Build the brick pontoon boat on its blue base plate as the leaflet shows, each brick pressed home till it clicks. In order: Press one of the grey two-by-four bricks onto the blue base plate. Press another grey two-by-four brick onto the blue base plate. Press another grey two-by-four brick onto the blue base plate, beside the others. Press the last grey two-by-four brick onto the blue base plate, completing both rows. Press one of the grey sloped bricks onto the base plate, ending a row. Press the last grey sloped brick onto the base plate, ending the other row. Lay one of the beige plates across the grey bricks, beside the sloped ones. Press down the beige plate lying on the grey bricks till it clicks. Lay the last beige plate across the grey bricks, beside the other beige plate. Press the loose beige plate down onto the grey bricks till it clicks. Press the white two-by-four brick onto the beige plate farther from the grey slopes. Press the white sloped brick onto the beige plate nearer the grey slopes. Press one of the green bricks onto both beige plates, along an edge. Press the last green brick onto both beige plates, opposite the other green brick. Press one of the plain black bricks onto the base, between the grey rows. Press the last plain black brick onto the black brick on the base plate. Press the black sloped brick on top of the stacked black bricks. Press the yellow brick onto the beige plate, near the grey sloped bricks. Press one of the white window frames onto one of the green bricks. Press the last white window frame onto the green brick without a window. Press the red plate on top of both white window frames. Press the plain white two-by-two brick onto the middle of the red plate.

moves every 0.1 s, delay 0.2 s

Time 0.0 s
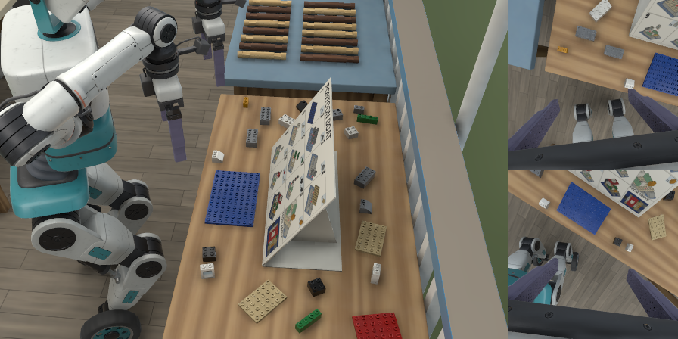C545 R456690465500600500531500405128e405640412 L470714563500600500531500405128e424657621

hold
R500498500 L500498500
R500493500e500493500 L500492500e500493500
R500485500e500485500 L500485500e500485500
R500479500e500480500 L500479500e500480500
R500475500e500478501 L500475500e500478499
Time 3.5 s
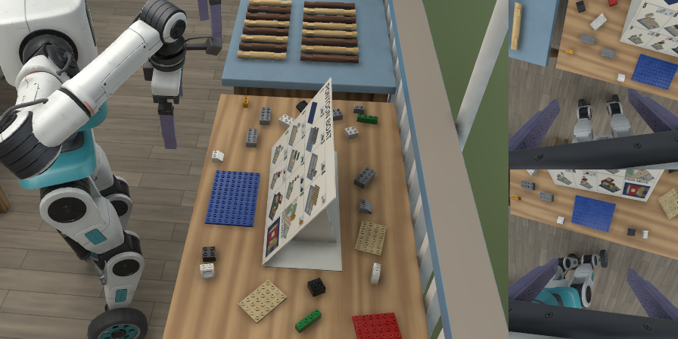C545 R458679467492597522497522402128e412636401 L470683562500600500531500405128e424626621

R497527537502504506500e537539512 Le500500500
R496524540501502505500e540533518
R494520543499500504500e541525522
R491518543497499503500e543519529
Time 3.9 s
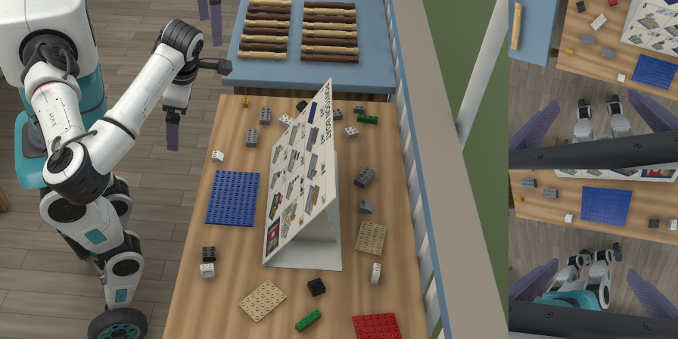C545 R457692481484595527487526404128e427654403 L470683562500600500531500405128e424626621

R490514541496499500500e541512533
R489513538495498498500e537505533
R488511534494497497500e535500535
R488509529493497495500e532495536
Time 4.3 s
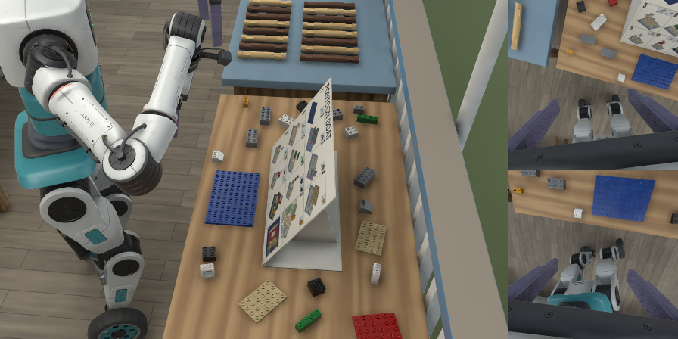C545 R453699500481596521488519403128e446663416 L470683562500600500531500405128e424626621

R490508524493497494500e527491534
R491507519494498493500e522490533
R492506515495498493500e517488529 L500500500
R494505512495498493500e514486525
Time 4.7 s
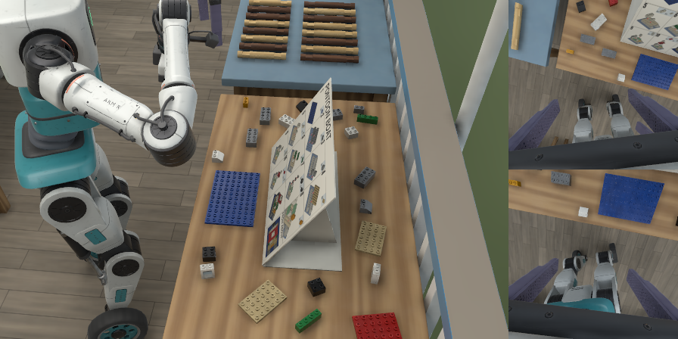C545 R448704512487599509493509401128e461661433 L470683563500600500531500405128e424626621

R496504509496499494500e510488521
R497504506497499495500e507491517
R498502503498499497500
R499501502499499498500
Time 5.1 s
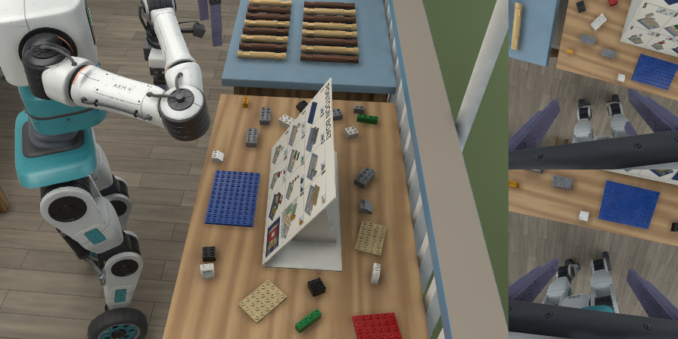C545 R446706517497600501496501400128e468656445 L470683563500600500531500405128e424626621

hold
hold
hold
R509507505500501500490 L496500509
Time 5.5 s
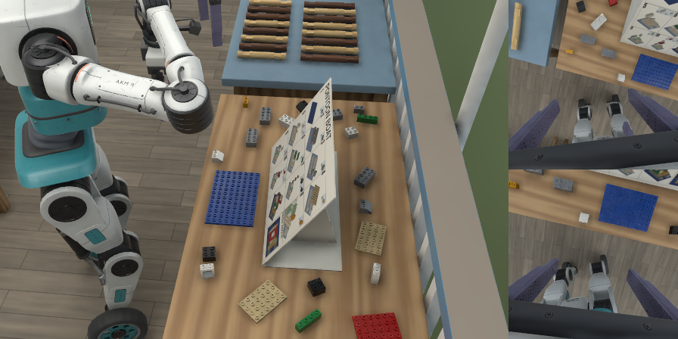C545 R445706517500600500497500400128e469654448 L470683563500600500531500405128e424626621

R520516512500501500474 L492500519
R530521520 L488500528
R537522524500500500460 L485500533
R541523525500501500460 L485500533
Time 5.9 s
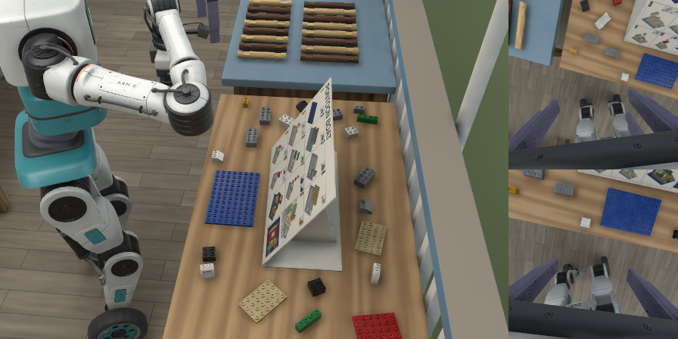C545 R451711521500600500496500400128e469657449 L468683568500600500531500405128e422626625

R543523526501501500469 L487500530
R543524526501501499500 L490500524
R542526526501501499500 L492500518
R540528525501501499500 L495500509
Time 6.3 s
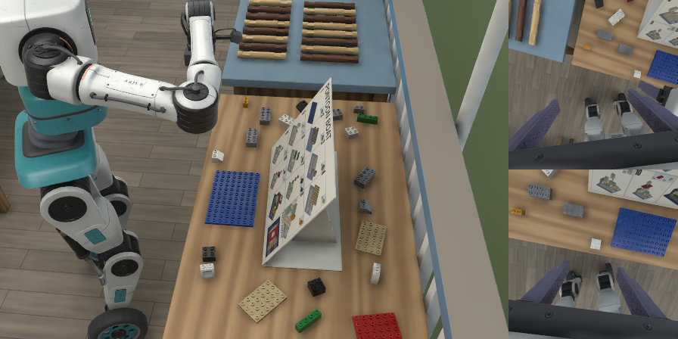C545 R470721532499600500495500400088e471662457 L462683582500600500531499405128e414628637

R538531524501501499500 L499500503
R534537522501501499500
R530541519
R523542515501501498500
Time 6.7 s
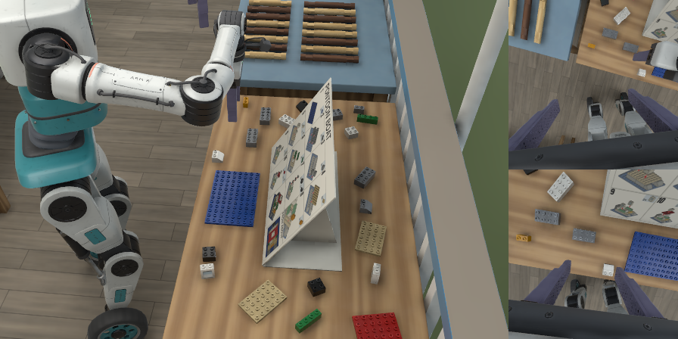C545 R486735543498600500493500400082e472667468 L460683585500600500531500405128e411629641

R516541511501502498500
R510535506
R505526503
R502513502
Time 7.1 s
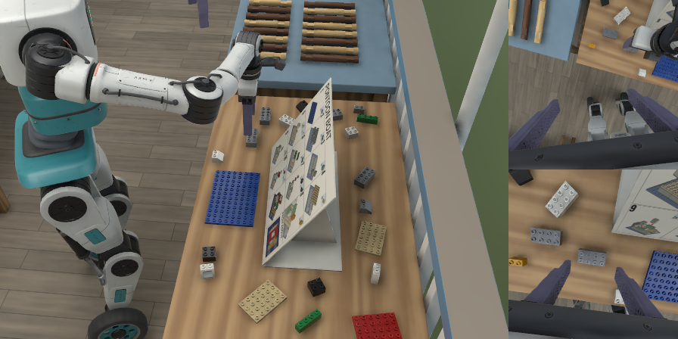C545 R495753548499600500492500400082e471674478 L460683585500600500531500405128e411629641

R501504501
R500500500500500500500
hold
hold
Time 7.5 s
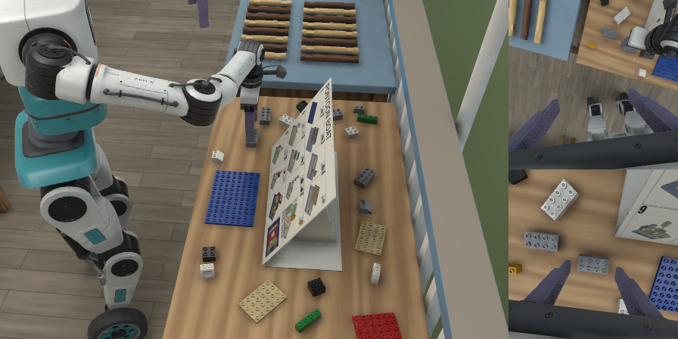C545 R496758549500600500492500400082e470677480 L460683585500600500531500405128e411629641

R501508501
R502517501500500499500
R501518500
R500513501
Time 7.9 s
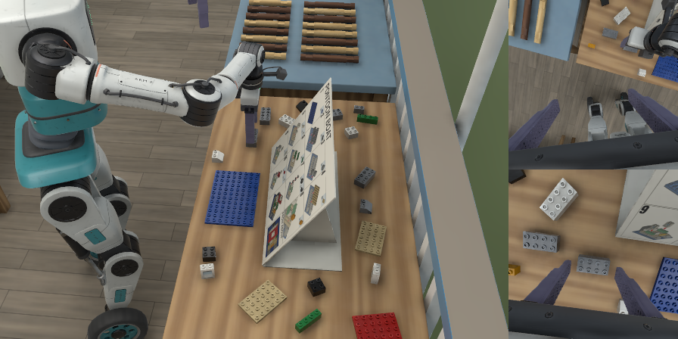C545 R497760549500600500492500400082e470678480 L460683585500600500531500405128e411629641

R500508500
R500505500
hold
hold
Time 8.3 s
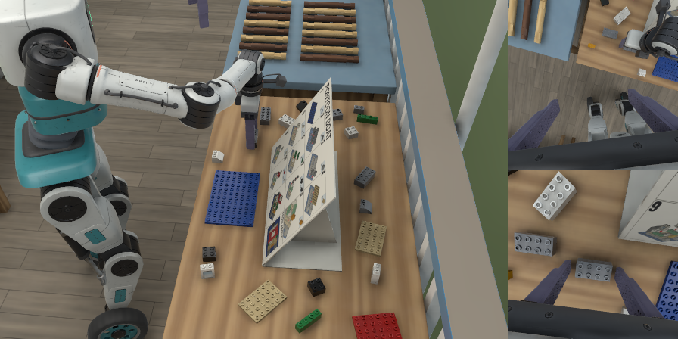C545 R497766549500600500492500400082e468681482 L460683585500600500531500405128e411629641

R500500500500500500460
R500500500500500500460
R500500500500500500460
hold
R500500500500500500460
R500500500500500500460
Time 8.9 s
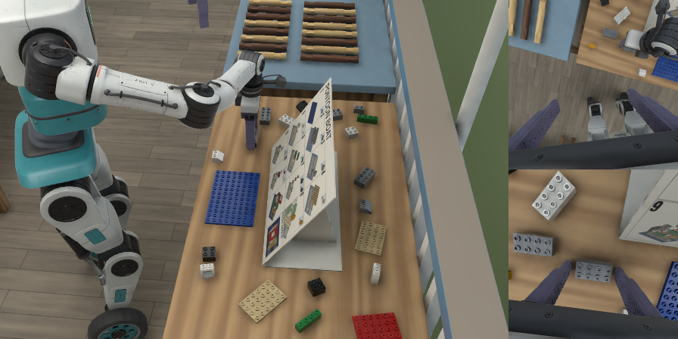C545 R497766549500600500492500400070e468681482 L460683585500600500531500405128e411629641

R500500500500500500490
R500500500500500500490
R500500500500500500490
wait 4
R500494500
R500487497
R499480486
R498477473
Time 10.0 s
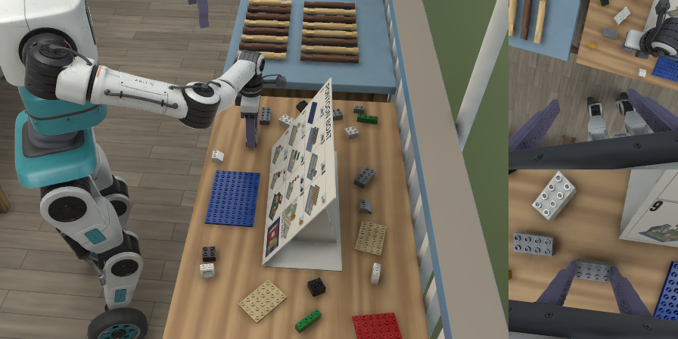C545 R497765549500600500492500400062e469680482 L460683585500600500531500405128e411629641

R497482460 L500500499
R496489451
R496493448
R496497448
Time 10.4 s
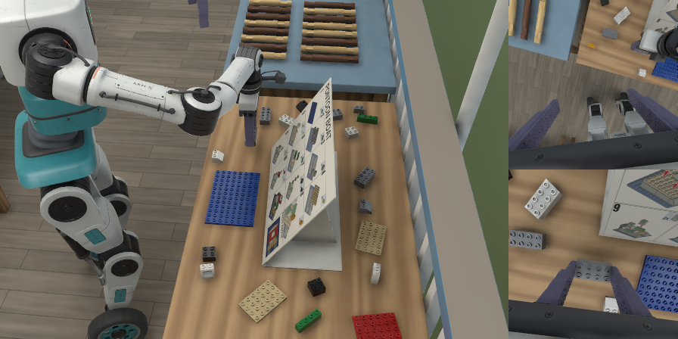C545 R496756538501600500492500400062e470676468 L460683585500600500531500405128e411629641

R496500447500501501500
R496501447
R496503448
R496505449
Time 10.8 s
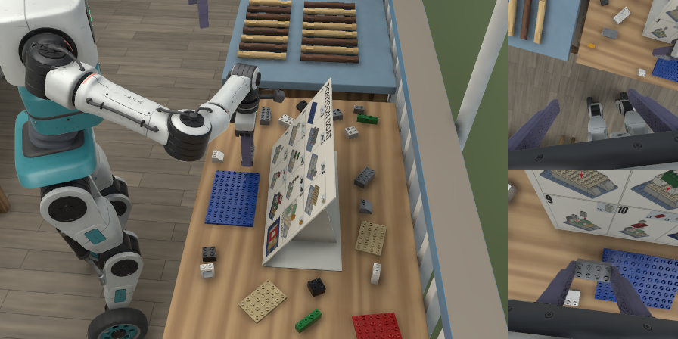C545 R494755515501600501491501400062e465673446 L460683585500600500531500405128e411629641

R496507452
R496509457
R498510468
R498510478499501500500
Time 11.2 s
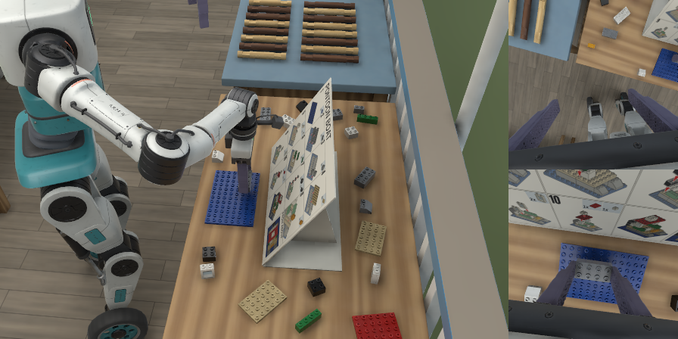C545 R492757492500600501491501400062e456670428 L460683585500600500531500405128e411629641

R499506489
R500502497
hold
hold
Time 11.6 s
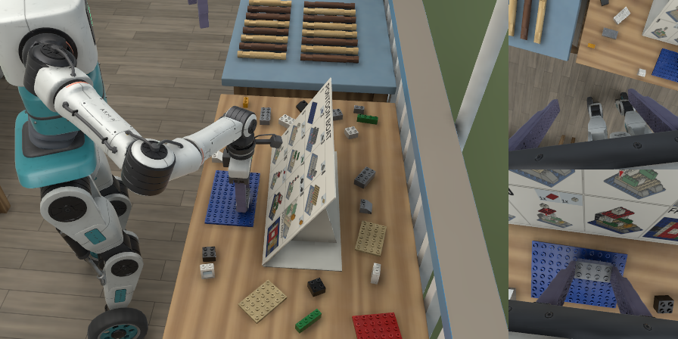C545 R491760482500600500490500401062e451670422 L460683585500600500531500405128e411629641

R500504500
R500508499
R500508499
R500507500
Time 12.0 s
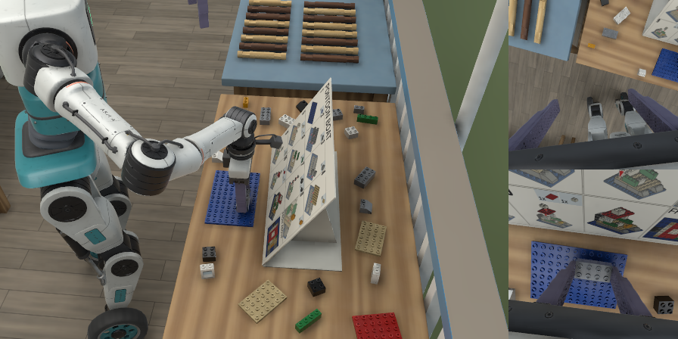C545 R492761482500600500490500400062e451670423 L460683585500600500531500405128e411629641

R500511500
R500515500
R500516500
R500512500
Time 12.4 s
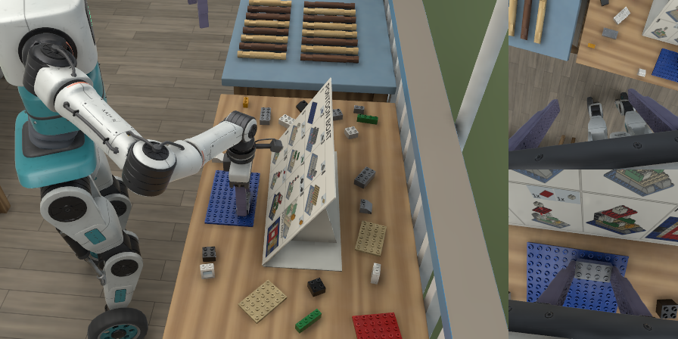C545 R492764482500600500490500401062e452671423 L460682585500600500531500405128e411629641

R500507500
R500502500
R500500500
hold
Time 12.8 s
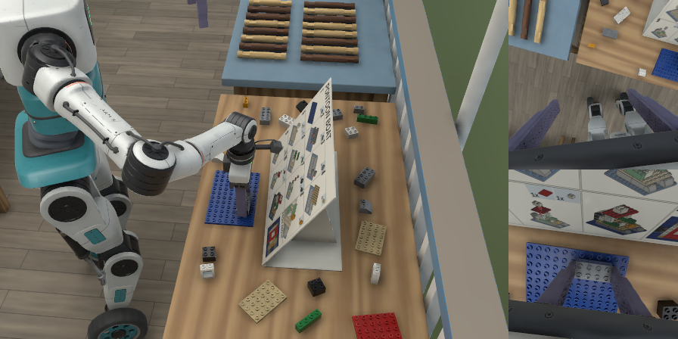C545 R492764482500600500490500401062e452671423 L460683585500600500531500405128e411629641

hold
hold
R499500500500500500510
R499500500500500500509
hold
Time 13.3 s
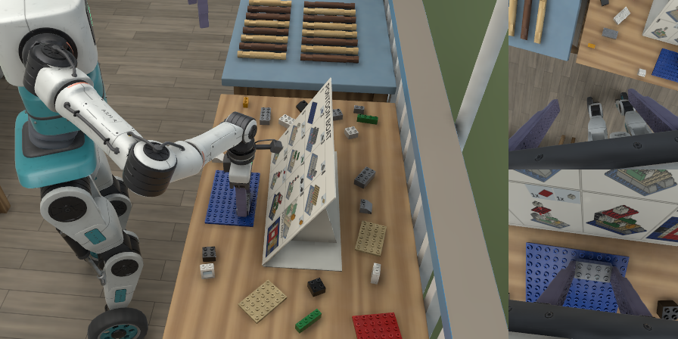C545 R492764482500600500490500400062e452671423 L460683585500600500531500405128e411629641

hold
R500498500
R501489500
R501479502500501500494
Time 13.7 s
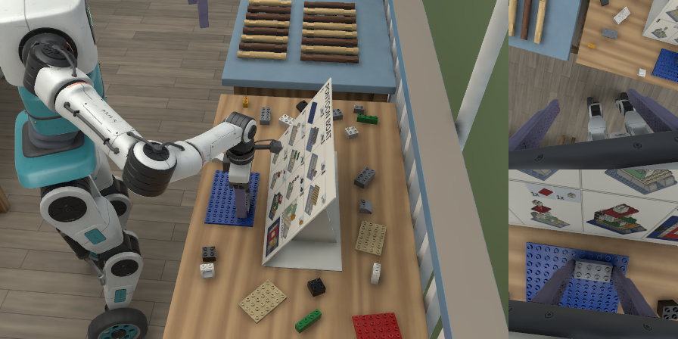C545 R491764482500600500490500400071e452671423 L460683585500600500531500405128e411629641

R503475515500506501500
R505478531501512502494
R507485544501519502500e524500529
R508490550500524502493e526504537 Le498497499
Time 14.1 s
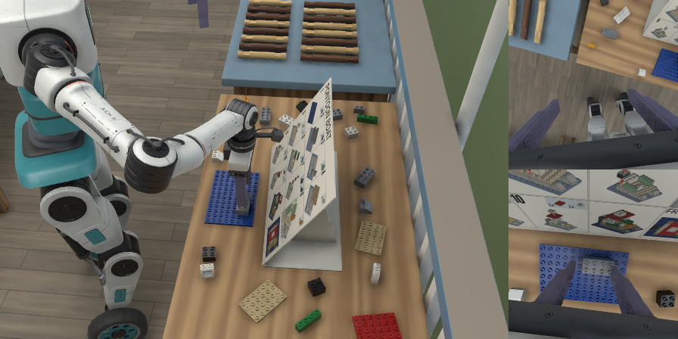C545 R492756486500600500484500401060e452669424 L460683585500600500531500405128e411629641

R509493553501526503500e524507541
R508496554502527503500e520508542
R509498553502527502500
R509500553502527502500
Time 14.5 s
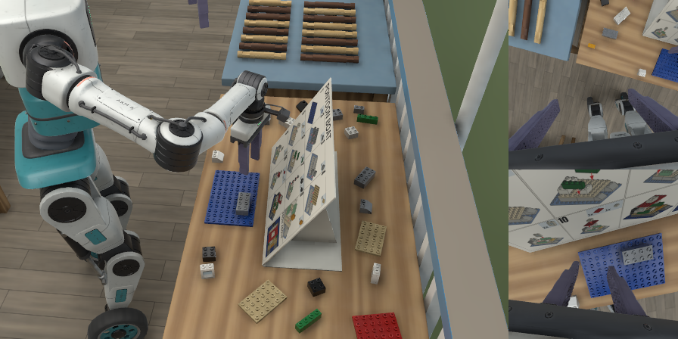C545 R496751508496600502449500414052e463671439 L460683585500600500531500405128e411628641

R509501554502527502500
R509501554503527501497
R509502553503527500500
R509504553503527500500
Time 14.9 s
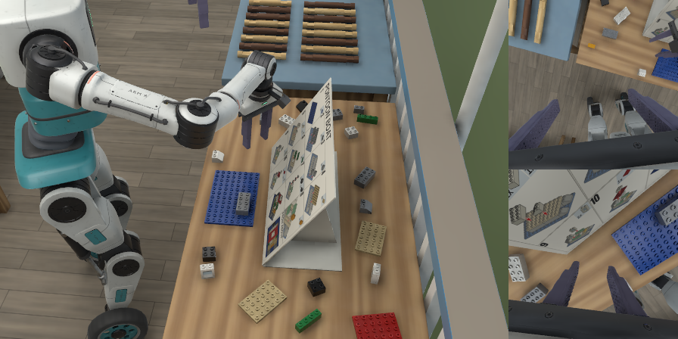C545 R500751532494600507418499442052e469675459 L460683585500600500531500405128e411628641

R509505553502526500500
R509506553501526499500
R510507550501525498500
R509509544501521499500
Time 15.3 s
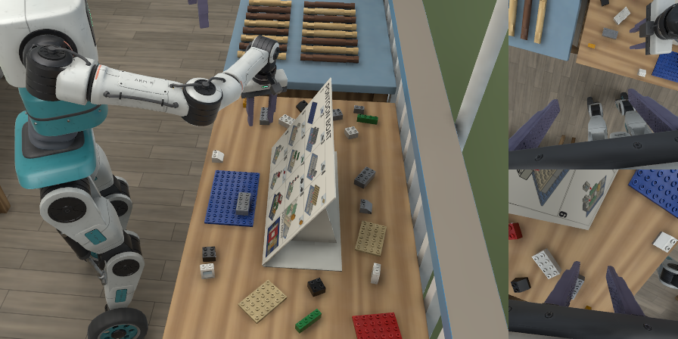C545 R503753556496599511402498479049e470677480 L460683585500600500531500405128e411628641

R507510533501514499500
R505510523500507498500
R504507511
hold
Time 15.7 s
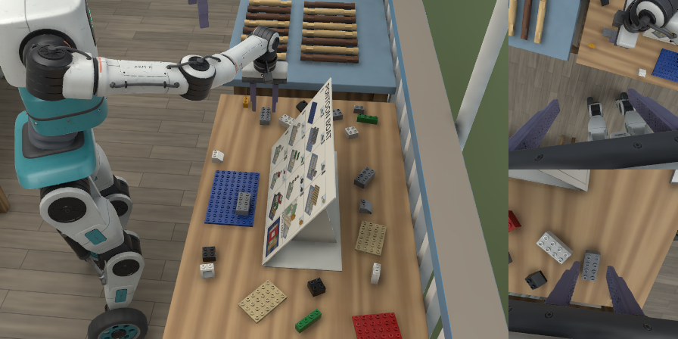C545 R506757573500599512400499507049e465677502 L460683585500600500531500405128e411628641

hold
hold
R501508500
R501516500
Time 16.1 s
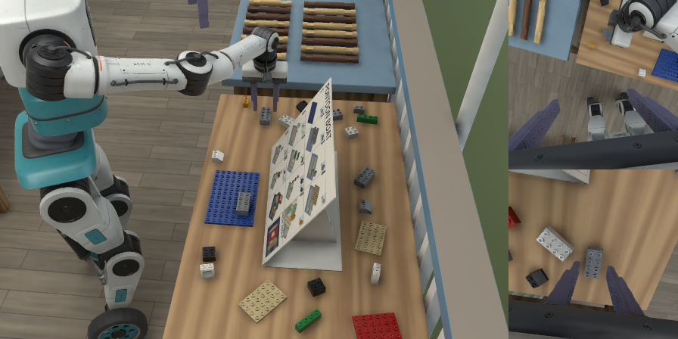C545 R507758575501599512400500508049e463677507 L460683585500600500531500405128e411628641

R500516500
R500512499
R500509500
R501505500
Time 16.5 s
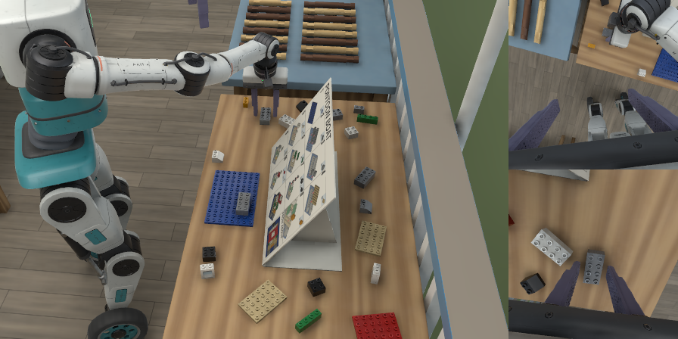C545 R507764575501599512400500507049e461679509 L460683585500600500531500405128e411628641

hold
R500500500
R500500500500501500460
R500500500500500500460
R500500500500500500460
R500500500500500500460
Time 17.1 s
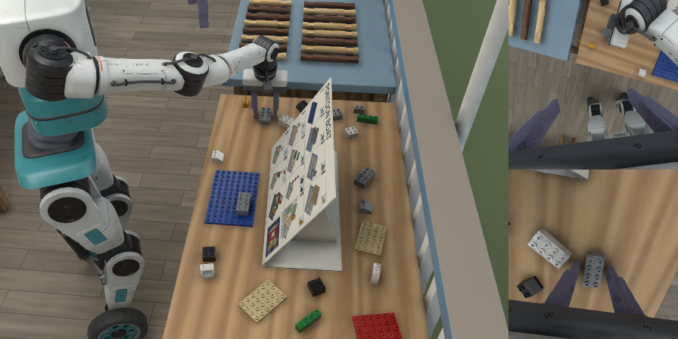C545 R507766575501599512400500508049e460680510 L460683585500600500531500405128e411628641

hold
hold
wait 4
R500494500
R499488498
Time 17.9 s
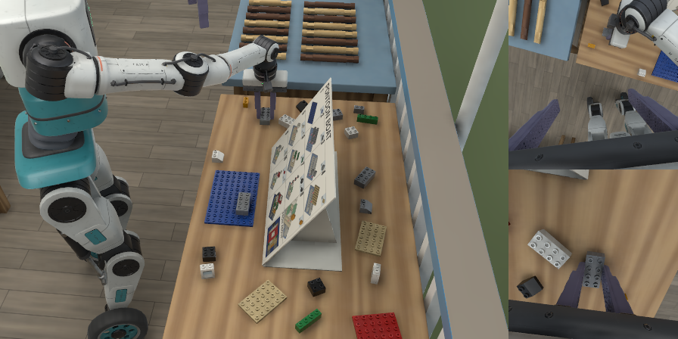C545 R507766575501599512400500508030e460680510 L460683585500600500531500405128e411628641

R496482489
R492479478
R488481466
R483486456
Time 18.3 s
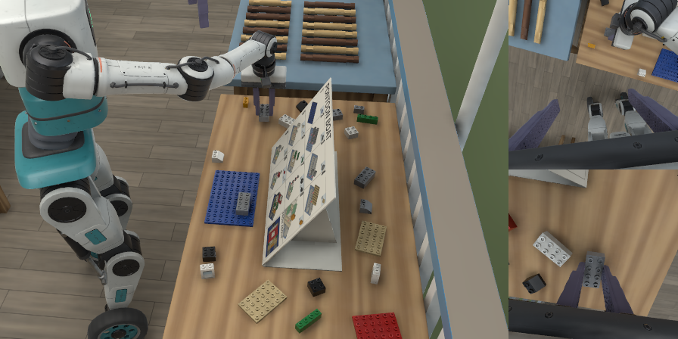C545 R506760572502599512400501508030e464679504 L460683585500600500531500405128e411628641

R480491450500501502500
R479495449
R479497449
R479499449499500501500
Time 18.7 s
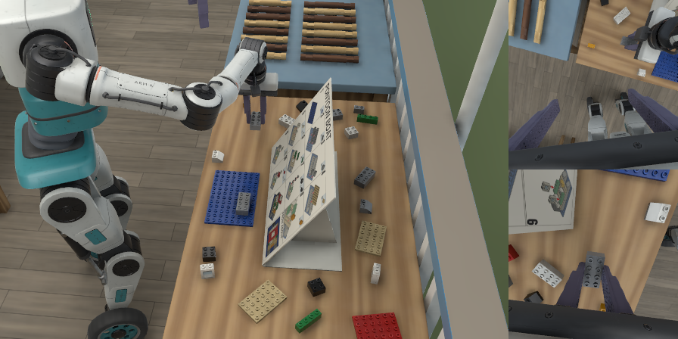C545 R499754552502599513400501509030e470678478 L460683585500600500531500405128e411628641

R479500449
R480502449
R480503449
R480504450
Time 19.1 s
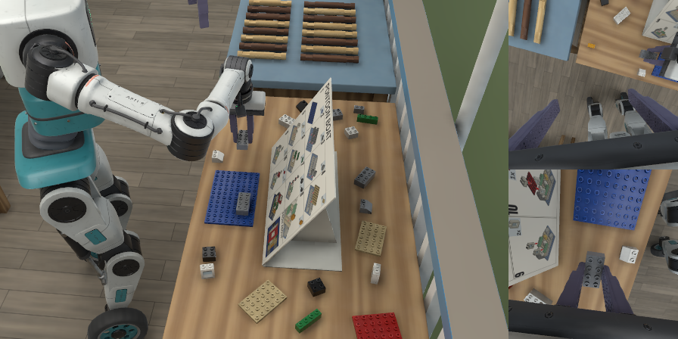C545 R490753530502599513400501509030e467678453 L460683585500600500531500405128e411628641

R481506453500501501500
R483507457
R486508465
R490509474
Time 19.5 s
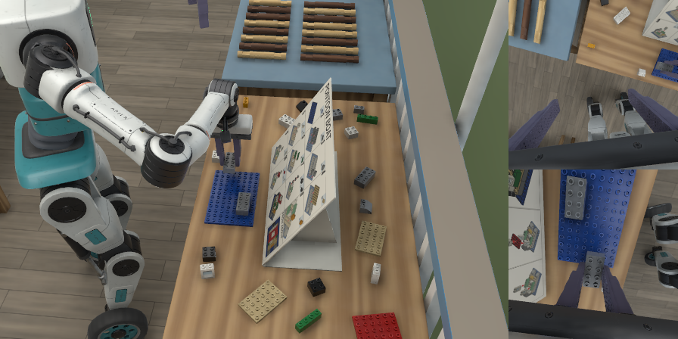C545 R481755509502599513400500510030e458675432 L460683585500600500531500405128e411628641

R494506485
R498503495
hold
hold
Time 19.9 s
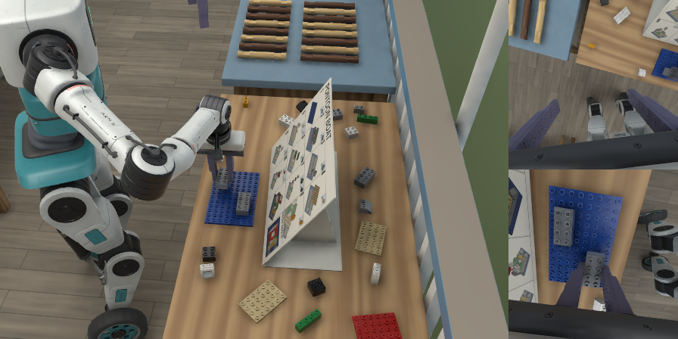C545 R477758499501599513400500510030e451673423 L460683585500600500531500405128e411628641

R499507500
R499514500
R499514500
R500510500
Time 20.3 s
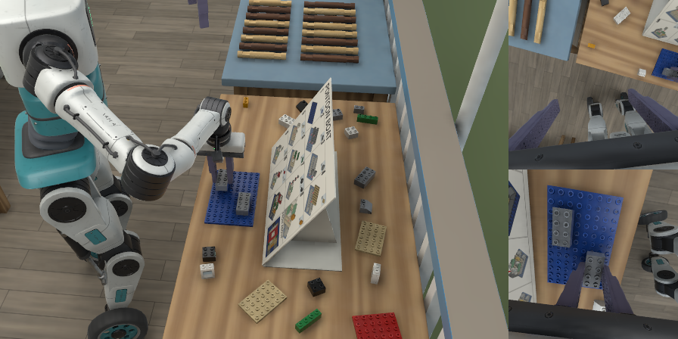C545 R477760499501599513400500510030e451674423 L460683585500600500531500405128e411628641

R500511500
R500515501
R500516501
R499512500
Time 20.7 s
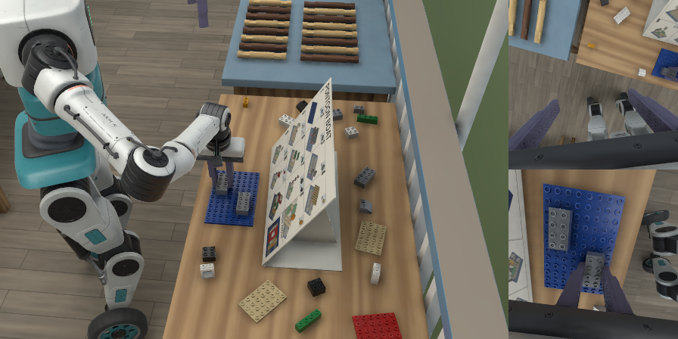C545 R477764499501599513400500510030e451675424 L460682585500600500531500405128e411628641

R499507500
R499502500
R499500500
hold
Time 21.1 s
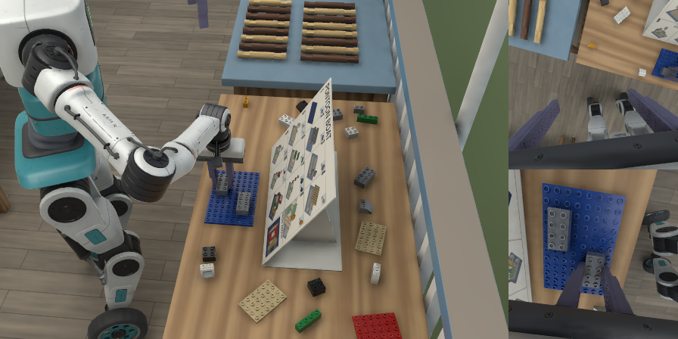C545 R477764499502599513400500510030e451676424 L460683585500600500531500405128e411628641

hold
R500500500
R500500500500500500510
R500500500500500500509
hold
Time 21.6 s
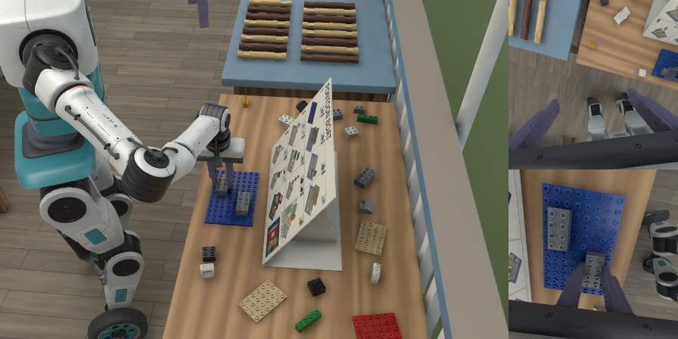C545 R477764499501599513400500510030e450676424 L460683585500600500531500405128e411628641

hold
R500498500
R500488500
R501478499499500500500
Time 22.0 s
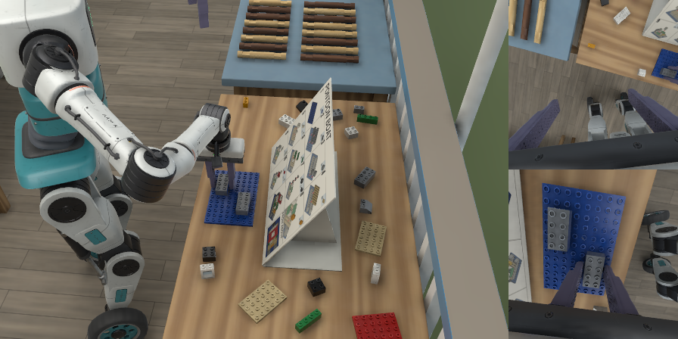C545 R477764499501599513400500510039e450676424 L460683585500600500531500405128e411628641

R506474494494500501500
R510475488490500502500
R512481486491500501500
R511488486495500501500
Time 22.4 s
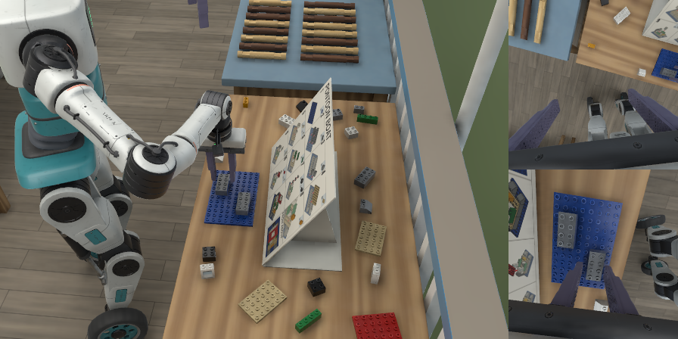C545 R479755498501600507400500510039e451673423 L460683585500600500531500405128e411628641

R507494491498500500500
hold
hold
hold
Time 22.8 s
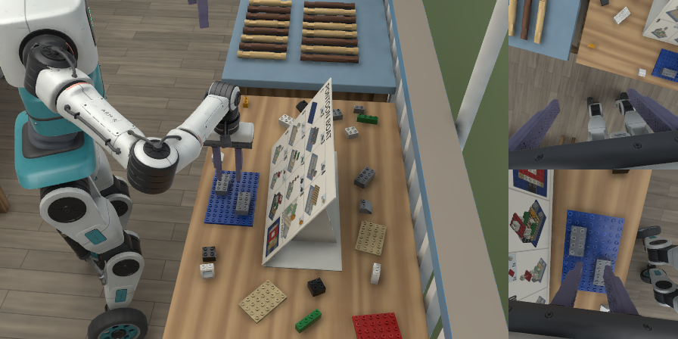C545 R482750493500600500400500510039e453671424 L460683585500600500531500405128e411628641

B500500497
B500500490
B500500478
B500500467
R500500499 L500500499 B500500456
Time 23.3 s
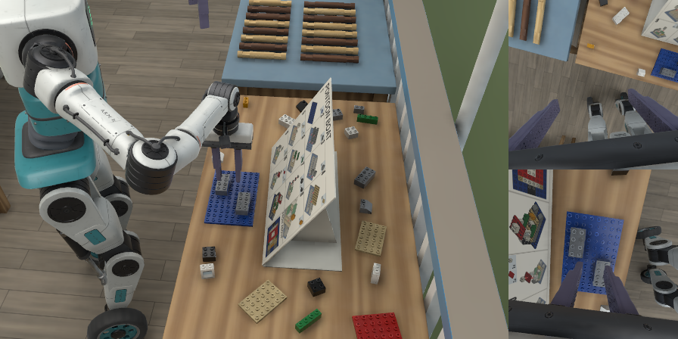C545 R482750491500600500401500511039e452671423 L461683584500600500530500405128e412628640

R500500499 L500500499 B500500447
R500500499 B500500439
L500500499 B500500433
B500500429
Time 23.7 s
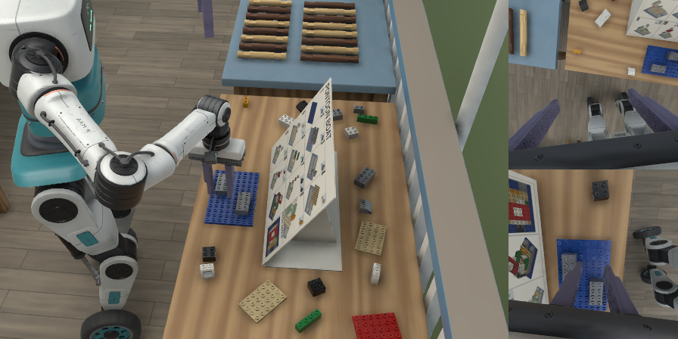C545 R476750476500600500403500524039e437671413 L467683571500600500517500402128e426628633

B500500426
B500500424
B500500424
B500500427
